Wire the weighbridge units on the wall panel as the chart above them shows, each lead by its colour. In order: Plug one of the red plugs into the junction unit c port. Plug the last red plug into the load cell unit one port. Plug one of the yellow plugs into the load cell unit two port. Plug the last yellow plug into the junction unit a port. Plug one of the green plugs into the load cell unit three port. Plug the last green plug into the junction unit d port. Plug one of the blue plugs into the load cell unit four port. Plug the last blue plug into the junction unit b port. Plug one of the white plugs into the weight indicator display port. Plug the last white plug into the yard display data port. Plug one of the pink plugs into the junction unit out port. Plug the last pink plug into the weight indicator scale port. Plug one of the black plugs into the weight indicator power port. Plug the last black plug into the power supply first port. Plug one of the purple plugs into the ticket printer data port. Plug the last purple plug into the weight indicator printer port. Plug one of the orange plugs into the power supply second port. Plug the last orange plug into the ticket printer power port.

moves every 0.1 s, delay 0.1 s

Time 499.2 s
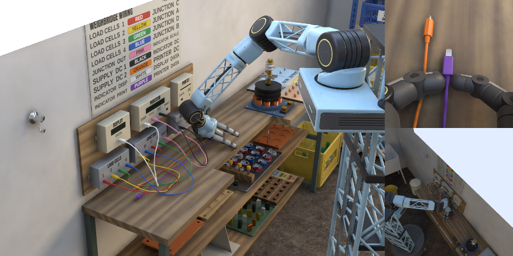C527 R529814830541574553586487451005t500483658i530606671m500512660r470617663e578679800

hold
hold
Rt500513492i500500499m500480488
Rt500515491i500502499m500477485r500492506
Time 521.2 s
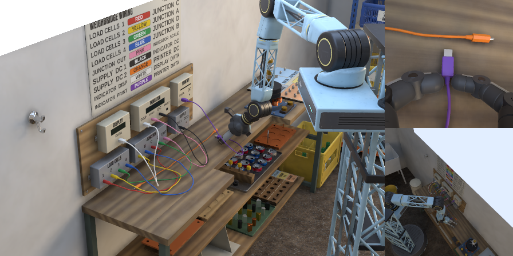C527 R539815831447574542551488585009t500481657i530624658m500513660r470624658e586649805

Ri500492507r500492507
Rt500512494i500492506m500481489r500492506
Ri500492506r500491507
Ri500494504r500490508
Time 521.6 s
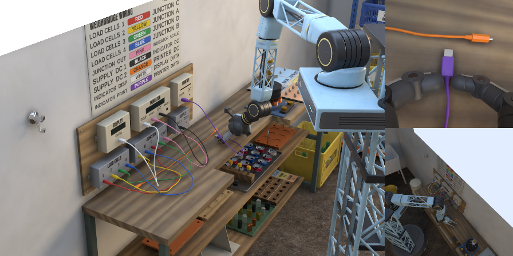C527 R539814831448574543551487585008t500481658i530613667m500513660r470618663e586649805

hold
Rt500513492i500499500r500492506
Rt500515491i500502499m500479486
R499501499t500517489m500475483
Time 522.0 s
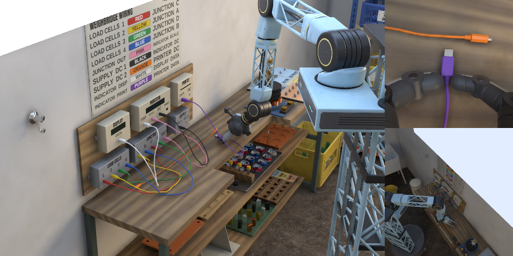C527 R539814832448574543551486585008t500481658i530604673m500512660r470616664e585649804

Rt500518488m500474482
R499500499t500519488m500473482
R500499499
R500497499
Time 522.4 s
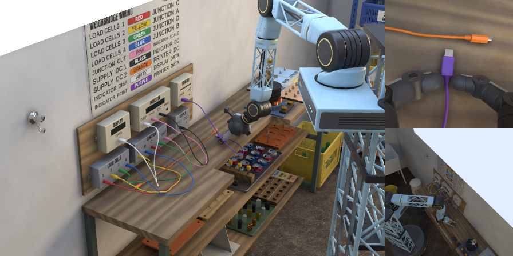C527 R539814831448574543551486585008t500481659i530607671m500512660r470614666e585648804

R501494499
R502486498
R503476498
R503466497t500516489i500500499m500477485r500498501
